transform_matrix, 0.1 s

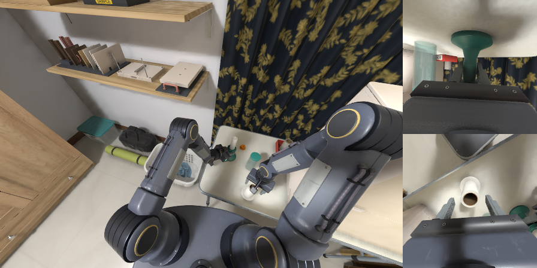R 320 -234 126, 0 0 -100, 54 84 0, 74. L 572 -130 62, 54 -71 -45, 80 60 1, 31. Base. Camera 49 9 842, 64 8 -77, 13 -99 0
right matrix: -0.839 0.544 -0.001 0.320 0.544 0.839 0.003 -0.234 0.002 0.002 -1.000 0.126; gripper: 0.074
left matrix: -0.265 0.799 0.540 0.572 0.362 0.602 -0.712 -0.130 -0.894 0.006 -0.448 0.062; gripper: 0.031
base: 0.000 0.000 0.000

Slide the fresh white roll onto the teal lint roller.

right matrix: -0.839 0.544 0.001 0.322 0.544 0.839 0.003 -0.234 0.001 0.003 -1.000 0.097
left matrix: -0.270 0.798 0.539 0.572 0.363 0.603 -0.711 -0.131 -0.892 0.004 -0.452 0.059; gripper: 0.000
